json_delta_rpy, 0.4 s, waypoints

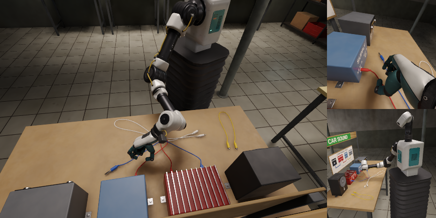R 383 -647 74, 36 -29 -88, -63 -77 0, 20, tips 17 23 107, 17 71 107, 6 44 74, -10 40 66, -21 39 59. Base. Camera 657 -738 716, -55 39 -74, 55 84 3

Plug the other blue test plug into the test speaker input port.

{"arm": {"position": {"x": -61.0, "y": -97.7, "z": -23.2}, "rotation": {"roll": -0.8, "pitch": -0.5, "yaw": -4.9}, "grip": 0.21, "index": {"index_x": 0.0, "index_y": 0.1, "index_z": 0.0}, "middle": {"middle_x": 0.5, "middle_y": 0.2, "middle_z": 0.1}, "ring": {"ring_x": 0.0, "ring_y": 0.2, "ring_z": -0.1}, "little": {"little_x": -0.2, "little_y": -0.8, "little_z": 0.4}}}
